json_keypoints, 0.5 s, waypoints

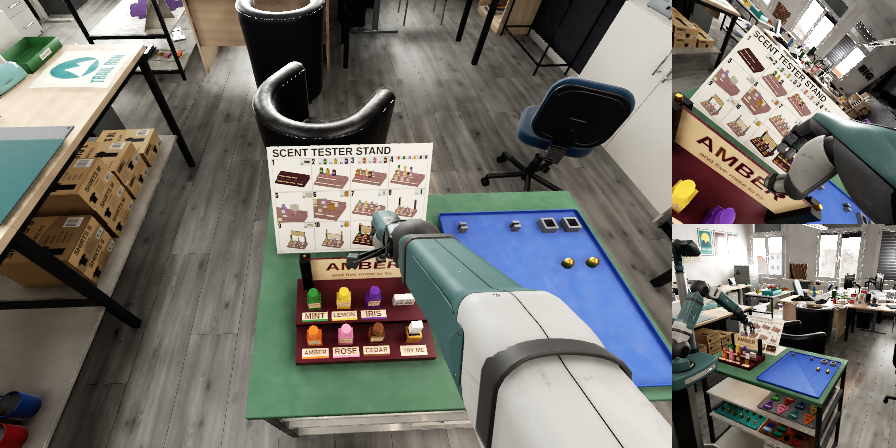R 53 612 207, -2 6 -100, 4 100 6, 36, tips 15 21 124, 21 73 126, 3 73 125. Base. Head 87 53. Camera -57 247 776, 3 61 -80, 100 -5 0
{"arm": {"points": [55.4, 604.4, 326.7, 51.9, 583.9, 205.2, 54.4, 640.1, 208.7], "thumb": [15.0, 21.4, 124.1], "index": [21.1, 72.6, 125.5], "middle": [3.5, 72.8, 125.1]}, "base": [0.0, 0.0, 0.000], "head": [1.520, 0.920]}

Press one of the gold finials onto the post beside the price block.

{"arm": {"points": [219.9, 629.8, 325.0, 210.9, 606.3, 204.1, 227.5, 661.9, 206.0], "thumb": [15.0, 20.7, 124.1], "index": [21.1, 74.0, 125.4], "middle": [4.5, 73.5, 125.1]}, "base": [-0.2, 0.0, 0.000]}
